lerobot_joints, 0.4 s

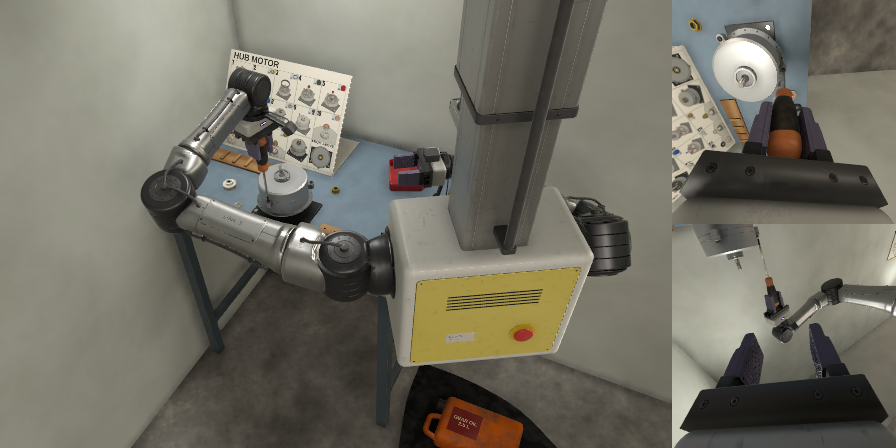R joints 47 27 -56 111 110 -33 -48, 452 63 1008, -3 100 0, -100 -3 0, 56. L joints 99 65 -83 100 97 -104 79, 496 404 1072, 0 0 -100, -69 72 0, 29. Torso joints 272. Base. Camera -668 272 1922, 72 -3 -69, -8 -100 -4
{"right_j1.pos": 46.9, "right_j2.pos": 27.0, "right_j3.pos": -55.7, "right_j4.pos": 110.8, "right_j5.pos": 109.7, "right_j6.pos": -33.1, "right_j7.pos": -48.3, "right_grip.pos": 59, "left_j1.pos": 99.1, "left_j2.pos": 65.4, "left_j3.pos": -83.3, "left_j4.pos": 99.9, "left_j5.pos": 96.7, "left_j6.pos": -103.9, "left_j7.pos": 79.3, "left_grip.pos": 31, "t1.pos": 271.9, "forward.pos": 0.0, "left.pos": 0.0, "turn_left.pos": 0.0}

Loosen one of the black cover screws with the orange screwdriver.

{"right_j1.pos": 46.9, "right_j2.pos": 27.0, "right_j3.pos": -55.6, "right_j4.pos": 110.8, "right_j5.pos": 109.7, "right_j6.pos": -33.1, "right_j7.pos": -48.4, "right_grip.pos": 59, "left_j1.pos": 97.8, "left_j2.pos": 65.6, "left_j3.pos": -81.5, "left_j4.pos": 99.9, "left_j5.pos": 95.9, "left_j6.pos": -104.6, "left_j7.pos": 22.6, "left_grip.pos": 24, "t1.pos": 271.9, "forward.pos": -0.1, "left.pos": 0.0, "turn_left.pos": 0.0}
